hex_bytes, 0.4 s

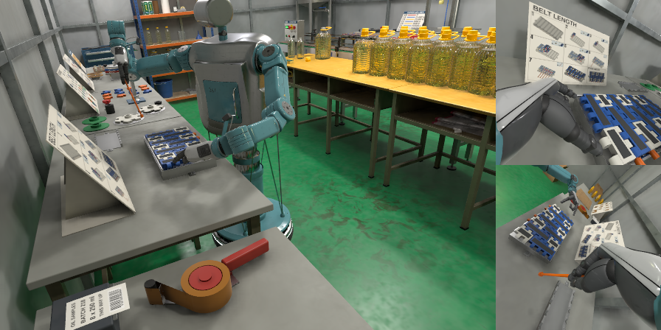R -543 255 1440, -11 99 4, 25 7 -96, 0, tips 13 42 124, 23 46 124, 7 51 126. L -217 440 1007, -36 53 77, 91 0 42, 72, tips 15 12 123, 15 -106 124, 6 -44 74. Base. Camera 1365, -3 43 90, 100 8 0

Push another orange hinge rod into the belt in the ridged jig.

7E980F7EB80480380FFFF8028247FD80080080080080080080080080080080080040F800800800800800800800800800800800800
